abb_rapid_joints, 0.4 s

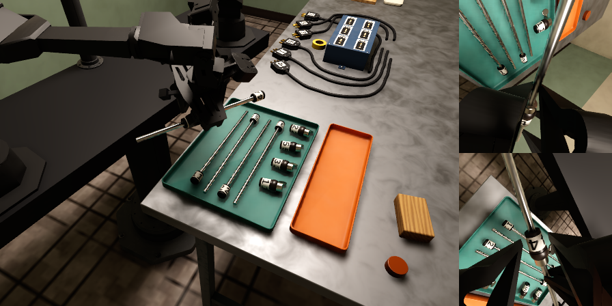R joints 32 30 60 19 103 -32, 412 -175 185, -36 15 -92, -84 37 39, 35. L joints 61 39 55 -21 41 -46, 426 -104 173, 54 -51 -67, 65 -25 72, 9. Camera 754 -538 587, -39 58 -72, 82 57 2
T_ROB_R: MoveAbsJ [31.8,29.6,60.1,19.1,103.3,-32.1], vmax, fine, tool0;
T_ROB_R: g_MoveTo 35.1;
T_ROB_L: MoveAbsJ [61.5,39.4,55.4,-21.1,40.6,-45.9], vmax, fine, tool0;
T_ROB_L: g_MoveTo 9.5;

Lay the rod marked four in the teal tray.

T_ROB_R: MoveAbsJ [31.5,30.5,54.0,16.0,104.8,-24.4], vmax, fine, tool0;
T_ROB_R: g_MoveTo 38.1;
T_ROB_L: MoveAbsJ [61.3,41.0,52.6,-12.2,54.8,-40.6], vmax, fine, tool0;
T_ROB_L: g_MoveTo 0.0;
